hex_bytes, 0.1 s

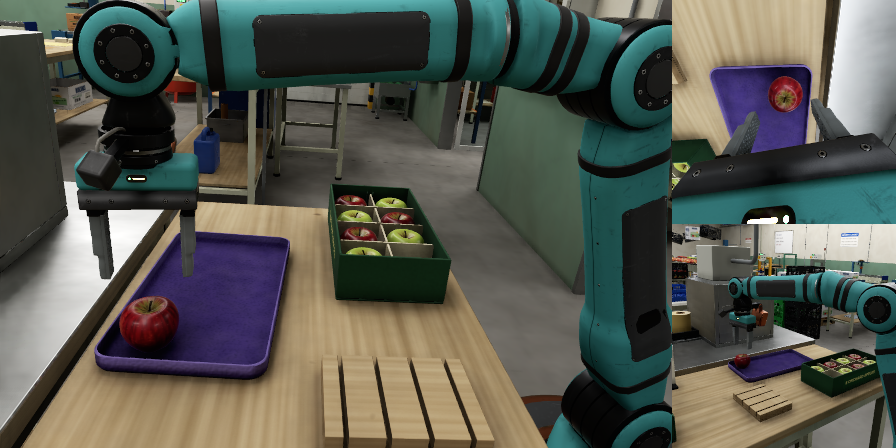R -186 267 486, 0 100 0, -98 0 -20, 73. Camera 1238, 3 39 92, 100 -8 0

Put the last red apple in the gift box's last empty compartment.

80080080080080080056D
